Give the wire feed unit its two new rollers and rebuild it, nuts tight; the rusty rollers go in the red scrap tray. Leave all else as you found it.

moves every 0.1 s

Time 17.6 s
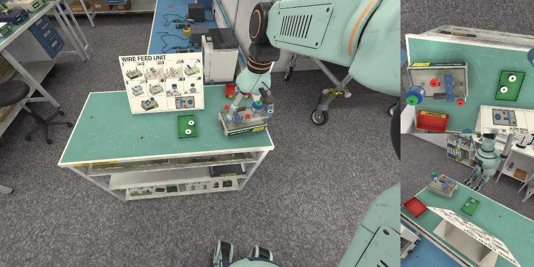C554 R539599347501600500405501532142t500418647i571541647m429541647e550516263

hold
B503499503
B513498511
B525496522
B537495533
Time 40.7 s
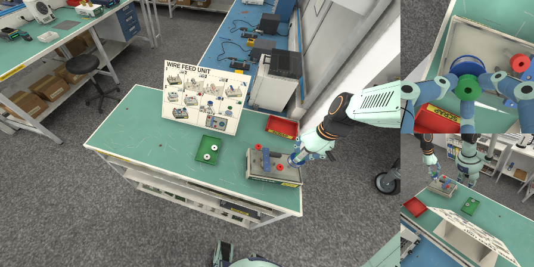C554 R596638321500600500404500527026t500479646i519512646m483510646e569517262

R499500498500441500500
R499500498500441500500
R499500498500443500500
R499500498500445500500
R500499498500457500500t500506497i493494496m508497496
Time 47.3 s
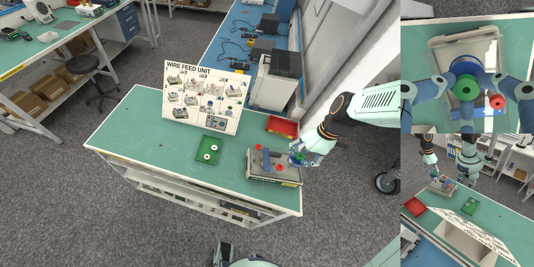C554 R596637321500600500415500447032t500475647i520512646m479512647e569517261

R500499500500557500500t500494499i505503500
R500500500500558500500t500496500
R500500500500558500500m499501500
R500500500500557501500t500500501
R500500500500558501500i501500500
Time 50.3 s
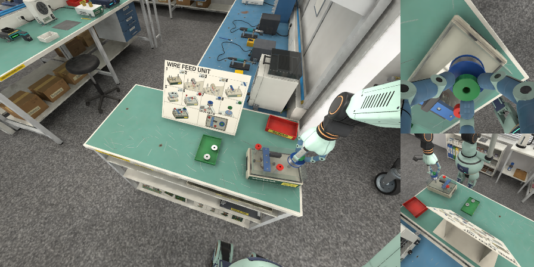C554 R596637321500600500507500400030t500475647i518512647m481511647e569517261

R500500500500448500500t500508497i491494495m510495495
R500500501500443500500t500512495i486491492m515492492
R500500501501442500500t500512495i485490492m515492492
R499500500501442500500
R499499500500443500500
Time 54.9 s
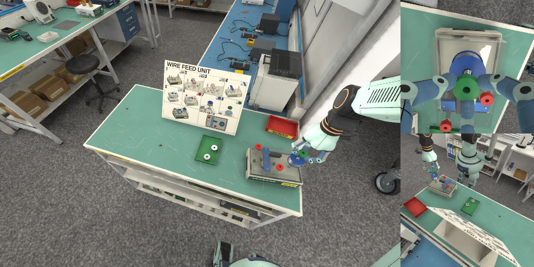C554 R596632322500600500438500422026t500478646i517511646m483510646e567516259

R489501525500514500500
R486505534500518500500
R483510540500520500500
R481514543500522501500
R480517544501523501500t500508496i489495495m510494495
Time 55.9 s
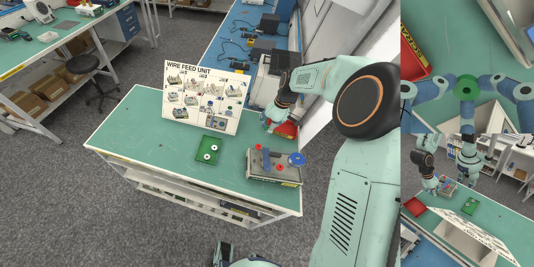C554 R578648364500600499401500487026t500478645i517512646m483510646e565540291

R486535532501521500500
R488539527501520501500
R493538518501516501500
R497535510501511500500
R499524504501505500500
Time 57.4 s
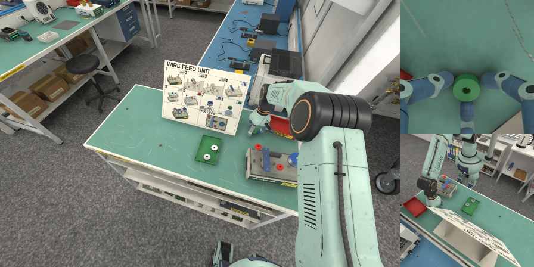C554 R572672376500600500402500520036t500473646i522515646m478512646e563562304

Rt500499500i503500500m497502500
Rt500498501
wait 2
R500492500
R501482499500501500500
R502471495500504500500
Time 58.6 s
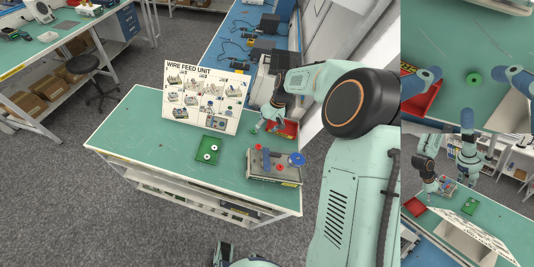C554 R578649364500600501412499548066t500459647i535520647m465520647e565540291

R517471461499524500500
R518474460499524500500
R520477457499525501500
R520479455499525501500
R520483455499524500500
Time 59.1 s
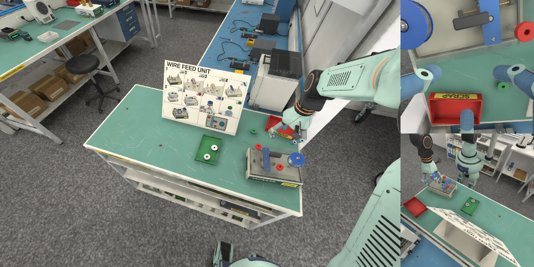C554 R587635341500600501443499582068t500458647i536521646m464521646e567523272

R520486455498524500500
R518494460498524500500
R516500466499522500500
R510505479499516500500
R505507489499510500500
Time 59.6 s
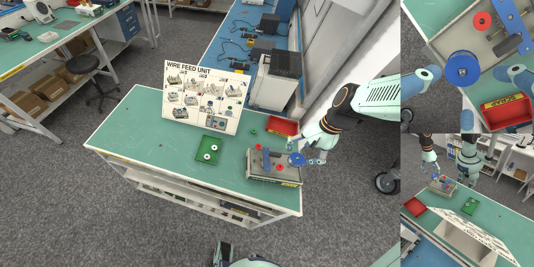C554 R595632323500600501477499597068t500458647i536521646m464521646e568516259

R502507496
R500504499500501500500
R500502500
hold
hold
hold
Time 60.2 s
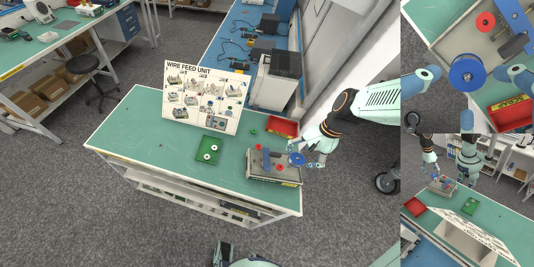C554 R596634321500600500484500599068t500458647i536521646m464521646e568516260

R500503501
R500508501
R500513501
R501515501
R501517500
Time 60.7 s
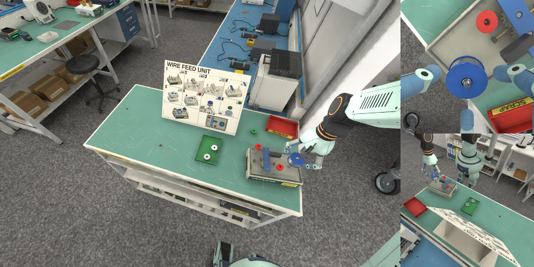C554 R596639321500600500483500599068t500458647i536521646m464521646e569518263

R500516500
R500512500
R500509500
hold
hold
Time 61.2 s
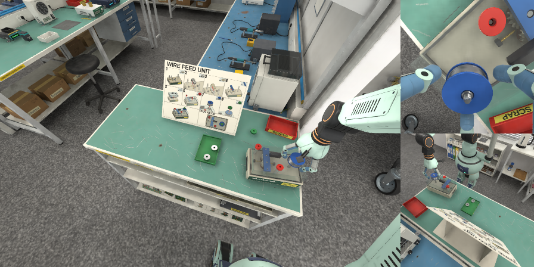C554 R596645321500600500483500599068t500458647i536521646m464521646e571520266

hold
Rt500505500i496498500m504498500
hold
Rt500506500i496498500m504498500
Rt500506500i496498500m504498500
Rt500506500i496497500m504498500
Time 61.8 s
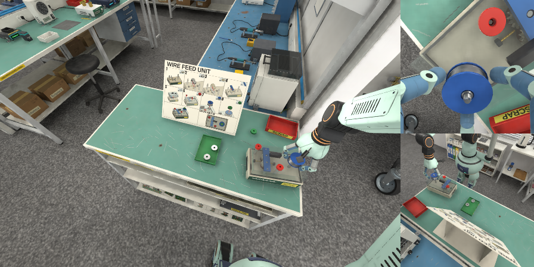C554 R596645321500600500483500599058t500464647i532519646m467519646e571520266

Rt500506500i496497500m504498500
Rt500506500i496497500m504498500
Rt500503500i496498500m504498500
Rt500500499i496498500m504498500
Ri500501500m504498500
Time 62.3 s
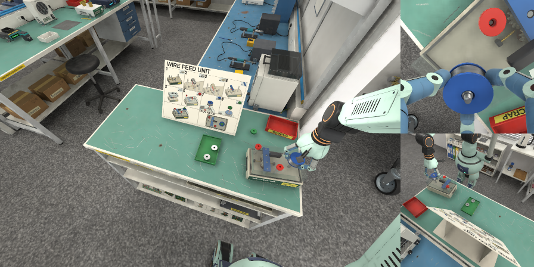C554 R596645321500600500483500599046t500469647i528516647m473516646e571520266

Rm504498500
Rt500505499i496497499m503498499
Rt500511497i488493496m509495496
Rt500515495i482490493m515491493
R500499500t500514495m516491493
R500497500
R500491500i484490493
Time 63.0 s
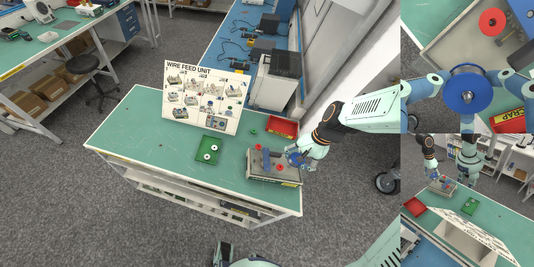C554 R596645321500600500483500599043t500471646i526516646m475514646e571520265

R500484500
R500480500
R500478500
R500480500
R500485500
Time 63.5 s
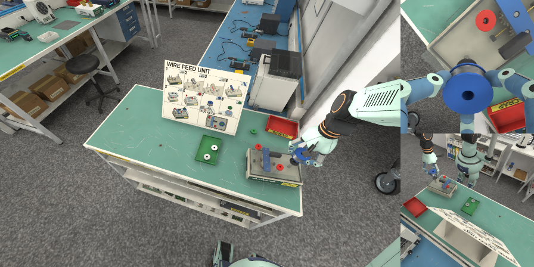C554 R596635321500600500484500599043t500471646i526516646m475514646e568516260

R500491500
R500496500
R500498500
hold
hold
hold
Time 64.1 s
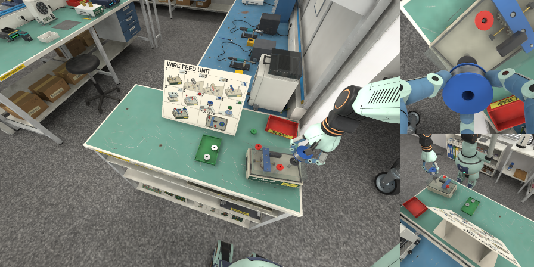C554 R596632321500600500484500599043t500471646i526516646m475514646e568516259

R499493504500504500500
R497488509500509500500
R493491521500516500500
R491499533499522500500
R490511541499525500500
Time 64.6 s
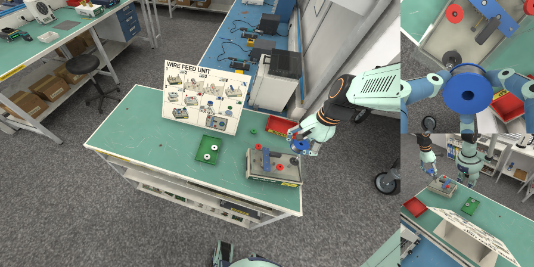C554 R594630330500600500507500600043t500471646i526516646m475514646e568518264

R489520543500526500500
R488526541501526501500
R489531538501526500500
R491536534501527500500
R492540531501527500500
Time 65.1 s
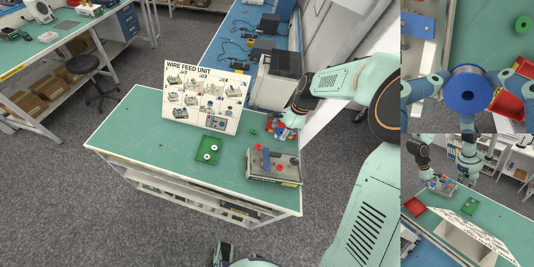C554 R588645352500600499554501584043t500471646i526516646m475514646e569533283

R494543525501526500500
R495544519501523500500
R497541512501518500500
R499535506501513500500
R500524502m516493493
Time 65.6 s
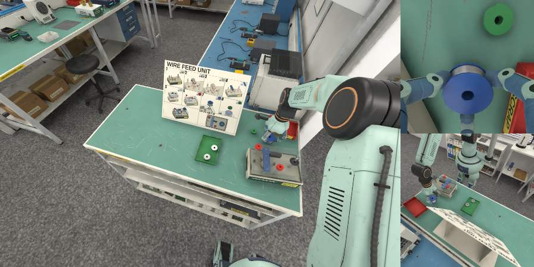C554 R586667361500600499582501557043t500471646i526516646m475514646e570550296

R500514500501502500500
R500506499
R500503500t500510497i488493496m512494496
Rt500503499i496497499m504498499
R500501500t500499500i501501500m499501500
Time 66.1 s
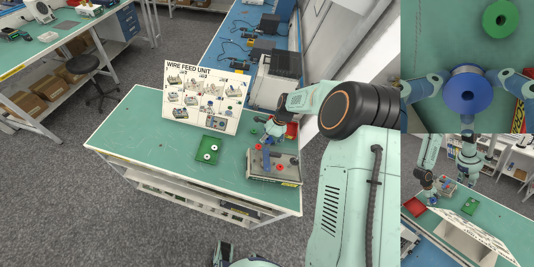C554 R586672361500600500583500556044t500470646i526516646m475515646e571552297

Rt500497500i503502500m497502500
Rt500495500i504503500m496502500
Rt500488500i510506500m489506500
Rt500490500i508504500m491505500
hold
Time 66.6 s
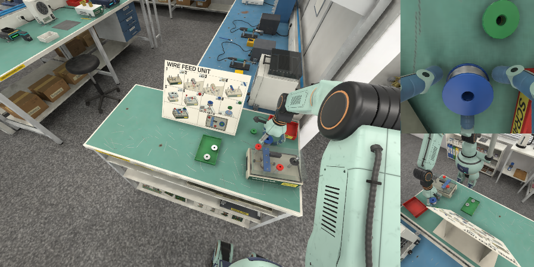C554 R586672361500600500583500556066t500459646i535521647m465520646e571552297

Ri502500500
hold
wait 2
R500492500
R500483500
R500472499500502500500
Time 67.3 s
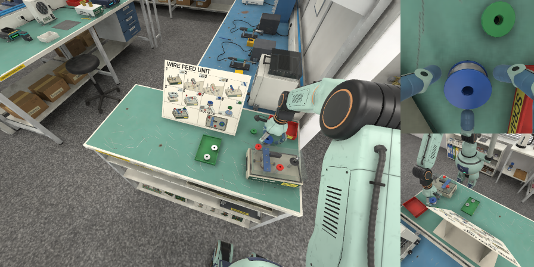C554 R586668361500600500583500556068t500458646i536521646m464521646e570550296

R499465497500506500500t500506500i495497500m505497500
R499457491500517500500t500512500i490494500m510494500
R498455484500529500500i490494500
R497458477500539500500t500512500i490494500m510494500
R495461470499545501500t500501500i498499500m501499500
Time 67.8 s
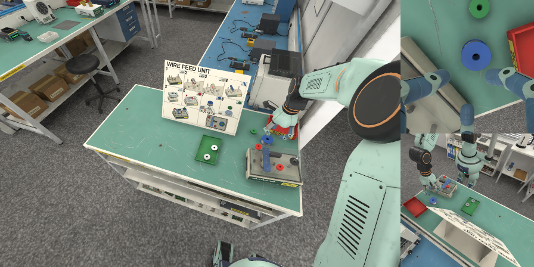C554 R585646355500600501598499518045t500470646i527515647m473516646e568534284

R495466464499547501500t500505499i493496498m506496498
R494470460499548501500t500503500i496498500m504498500
R494476457499548501500m503498500
R493482454499548500500m502499501
R493491453498547500500t500504499i495497498m504498499
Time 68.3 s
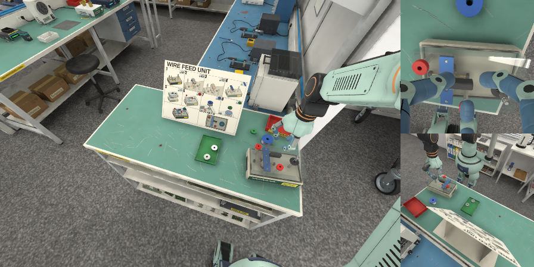C554 R581631332500600501575501434034t500475646i521512646m478513646e563517263

R493499454499547501500t500501500i500500501m501500500
R494509462499546501500i501500500
R496516473499541501500t500498501m499500501
R498516486499529500500
R500511495499517500500
